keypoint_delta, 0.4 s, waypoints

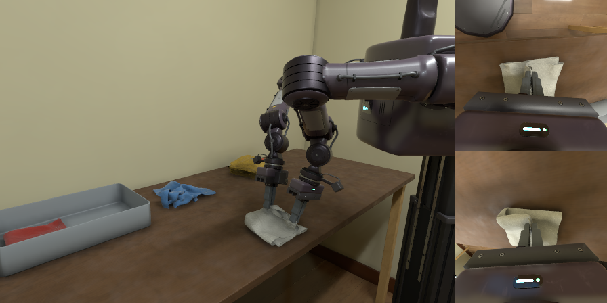R 144 412 913, -12 95 -28, 76 27 59, 4. L 212 415 824, -29 95 -7, -76 -27 -59, 2. Base. Camera 1271, 0 25 97, 100 -2 0

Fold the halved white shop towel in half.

R507509506495498496501500502 L508509506502501501495499496 B500500500
